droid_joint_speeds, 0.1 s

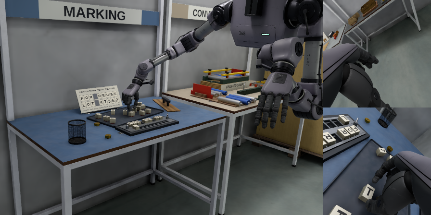R joints -23 62 81 98 -34 -53, 337 -596 52, 0 0 -100, 93 36 0, 21, tips 15 22 124, 23 71 125, 5 44 74, -11 40 66, -27 37 59. L joints -4 7 139 -9 -101 23, 380 330 260, 1 0 -100, -91 -42 -1, 96, tips 15 12 123, 26 -105 124, 5 -106 125, -16 -106 122, -40 -102 103. Torso joints 509. Base. Camera 1109 854 501, -54 -80 -26, -83 55 5

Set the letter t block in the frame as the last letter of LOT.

[0.19, -0.23, -0.14, -0.21, -0.14, -0.05, 0.78, 0.000, 0.000, 0.000, 0.000, 0.000, 0.000, 0.000, 0.000, 0.000, 0.000, 0.000, 0.000, 0.000, 0.000, 0.000, 0.00, 0.03, 0.00, 0.02, 0.00, 0.02, 0.00, 0.000, 0.000, 0.000, 0.000, 0.000, 0.000, 0.000, 0.000, 0.000, 0.000, 0.000, 0.000, 0.000, 0.000, 0.000, -0.001, 0.000, 0.000, 0.00]
